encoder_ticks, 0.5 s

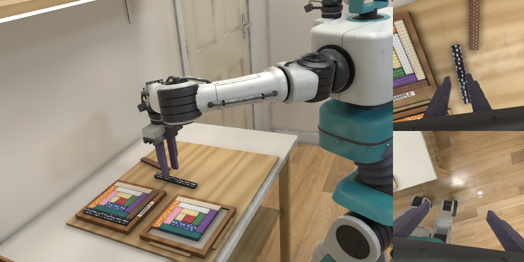R joints 115 54 -89 129 -65 97 -104, 316 -197 252, 0 0 -100, 0 -100 0, 128. L joints 98 73 -110 97 91 -78 40, 432 435 63, -1 -1 -100, 29 -96 0, 35. Torso joints 355. Camera -473 916 669, 75 -50 -43, -59 -80 -11
3359,2663,1036,3513,1311,3155,870,128,3163,2882,792,3150,3087,1166,2501,35,355

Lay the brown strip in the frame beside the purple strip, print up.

3360,2664,1037,3512,1313,3157,869,128,3087,2612,828,2768,3167,1185,2311,35,354
